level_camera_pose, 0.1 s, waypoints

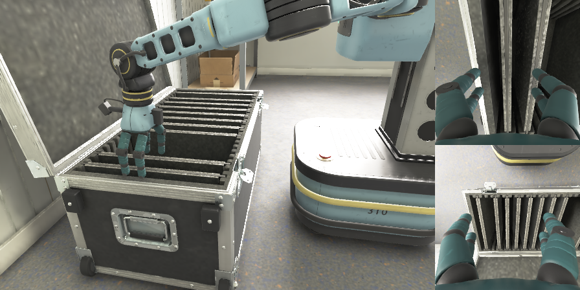R 98 87 1033, 0 100 0, -22 0 -98, 112, tips 19 -66 131, 19 66 131, -19 66 131, -19 -66 131. L -173 307 581, -5 100 4, 24 -2 97, 83, tips 19 48 131, 19 -52 131, -19 -51 131, -19 51 130. Camera 642, -1 43 90, 100 3 0
R524522508500600500478500402112t500500500i500500500m500500500r500500500 L457577395495600504524498597083t500500500i500500500m500500500r500500500

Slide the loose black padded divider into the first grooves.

L452573394482595527530479593010t500478497i500530494m500530494r500470496
